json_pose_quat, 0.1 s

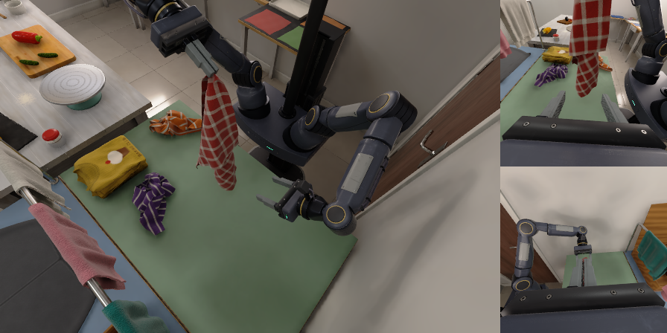R 482 34 1415, 0 88 -47, 100 0 0, 2. L 472 240 1104, 2 -88 -47, -100 -3 1, 69. Base. Camera 773 366 1747, -43 -29 -86, -65 75 7
{"right": {"position": [0.482, 0.034, 1.415], "rotation": [0.365, -0.606, -0.605, -0.365], "gripper": 0.002}, "left": {"position": [0.472, 0.240, 1.104], "rotation": [0.361, 0.616, -0.597, 0.367], "gripper": 0.069}, "base": [0.000, 0.000, 0.000]}

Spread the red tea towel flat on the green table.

{}
